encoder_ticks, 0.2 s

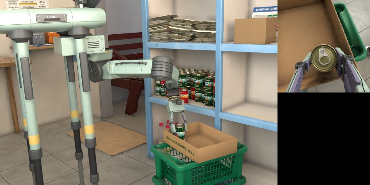R joints 66 96 -113 124 -106 96 163, 576 -173 432, -13 -48 -87, -97 25 0, 52. Torso joints 341. Base. Camera -229 -1435 984, 41 88 -23, 90 -43 -5
2801,3144,766,3456,839,3145,3906,52,341,0,0,2048

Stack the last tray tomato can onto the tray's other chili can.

2806,3154,780,3461,853,3151,3901,43,341,0,0,2048
